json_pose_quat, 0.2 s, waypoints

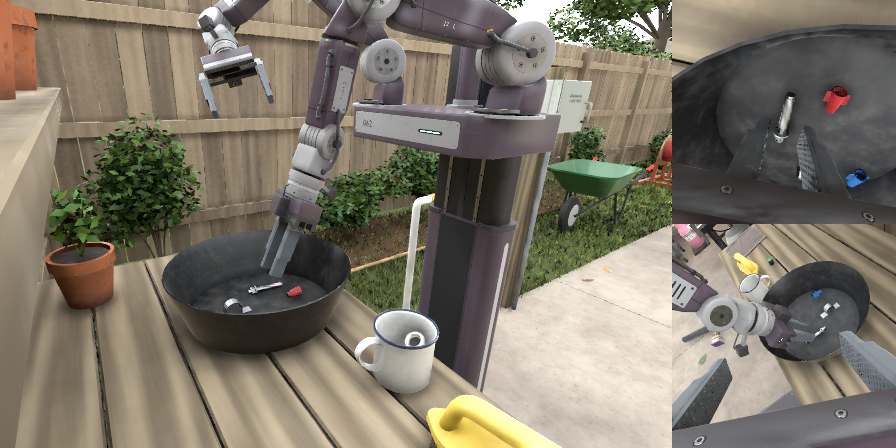R 453 -180 346, 8 76 -64, 91 -32 -27, 110. L 487 26 53, 41 -1 -91, 2 100 0, 30. Camera 760 639 386, -53 -78 -34, -83 56 3
{"right": {"position": [0.453, -0.180, 0.346], "rotation": [0.337, -0.769, -0.478, -0.258], "gripper": 0.110}, "left": {"position": [0.487, 0.026, 0.053], "rotation": [0.211, 0.008, 0.977, -0.001], "gripper": 0.030}}

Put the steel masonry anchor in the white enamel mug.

{"right": {"rotation": [0.336, -0.769, -0.478, -0.258]}, "left": {"position": [0.492, 0.025, 0.029], "rotation": [0.210, 0.001, 0.978, 0.001]}}
